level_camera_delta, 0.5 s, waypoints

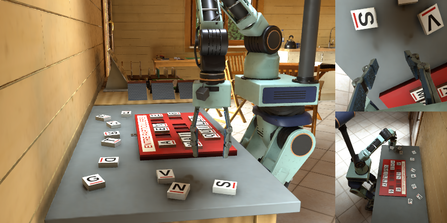R 114 302 833, 1 100 1, -99 1 14, 66. Base. Camera 359, 0 23 97, 100 0 0

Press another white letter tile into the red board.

R522511393499516501500 B500500500
